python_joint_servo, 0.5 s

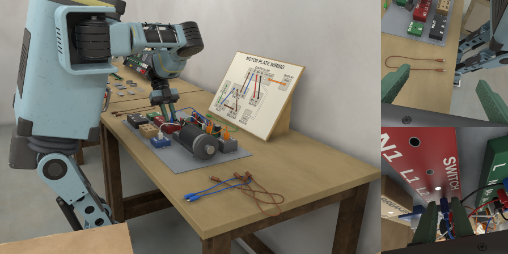R joints 105 -9 -122 89 -85 98 8, 347 -50 55, -1 -65 -76, 100 -1 0, 21. L joints -26 55 62 130 124 -102 116, 212 380 251, 0 -70 -71, -100 -1 1, 99. Torso joints 480. Base. Camera -190 -1262 518, 43 83 -35, 89 -46 0
right.servo_j([1.826, -0.149, -2.128, 1.559, -1.489, 1.717, 0.135])
right.gripper.move(0.021)
left.servo_j([-0.450, 0.967, 1.086, 2.267, 2.162, -1.789, 2.021])
left.gripper.move(0.099)
torso.move(0.480)
base.move(0.000, 0.000, 0.000)

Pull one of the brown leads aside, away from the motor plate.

right.servo_j([1.898, -0.151, -2.054, 1.587, -1.424, 1.777, 0.134])
right.gripper.move(0.033)
